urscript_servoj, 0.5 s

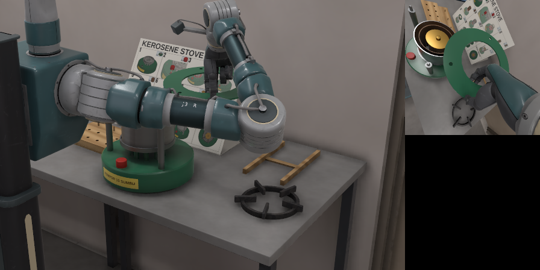R joints 71 68 -41 124 95 -99 16, 397 -217 276, -20 -17 -97, 76 59 -26, 32, tips 15 24 123, 24 71 125, 6 71 125, -10 43 56, -22 41 51. Torso joints 618. Base. Camera -864 -1085 840, 75 53 -40, 58 -81 1
servoj([1.2430, 1.1878, -0.7163, 2.1687, 1.6638, -1.7271, 0.2760])
rq_move(170)
set_thumb([0.015, 0.024, 0.123])
set_index([0.024, 0.071, 0.125])
set_middle([0.006, 0.071, 0.125])
set_ring([-0.010, 0.043, 0.056])
set_little([-0.022, 0.041, 0.051])
set_torso([0.618])
set_base([0.000, 0.000, 0.0000])

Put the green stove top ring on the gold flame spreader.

servoj([1.2557, 1.1186, -0.6832, 2.2012, 1.8140, -1.7512, 0.0420])
rq_move(209)
set_thumb([0.016, 0.035, 0.122])
set_index([0.023, 0.065, 0.124])
set_middle([0.006, 0.065, 0.123])
set_ring([-0.011, 0.043, 0.056])
set_little([-0.021, 0.041, 0.051])
